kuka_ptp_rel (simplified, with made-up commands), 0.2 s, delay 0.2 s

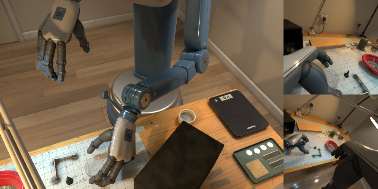R joints 95 28 -93 115 -123 86 -91, 685 10 296, 0 0 -100, 100 0 0, 136, tips 21 -15 175, 30 148 177, 6 149 178, -18 150 173, -40 147 146. L joints 20 13 -16 93 4 -54 76, 887 177 50, 46 -54 -70, -76 -65 0, 95, tips 21 -8 177, 34 -124 178, 9 -125 178, -14 -58 89, -31 -57 81. Torso joints 389. Camera 1168 475 814, -62 -27 -73, -40 91 1

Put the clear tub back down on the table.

L: PTP_REL {A1 2.19, A2 1.02, A3 -0.36, A4 2.61, A5 0.68, A6 -7.34, A7 -1.80}
L: GRIP(100.0)
